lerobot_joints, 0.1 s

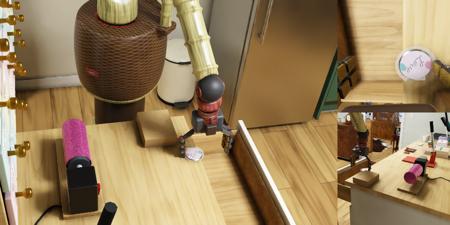R joints -59 39 30 66 5 44 10, 370 606 5, -5 4 -100, 71 -70 -7, 132. Torso joints 320. Camera 1477 1037 1186, -67 -35 -65, -52 85 8
{"j1.pos": -59.2, "j2.pos": 39.4, "j3.pos": 30.1, "j4.pos": 66.1, "j5.pos": 5.4, "j6.pos": 43.6, "j7.pos": 10.0, "grip.pos": 100, "t1.pos": 320.4}

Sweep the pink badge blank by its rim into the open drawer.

{"j1.pos": -60.9, "j2.pos": 40.2, "j3.pos": 29.6, "j4.pos": 65.2, "j5.pos": 5.5, "j6.pos": 44.0, "j7.pos": 11.8, "grip.pos": 100, "t1.pos": 320.4}
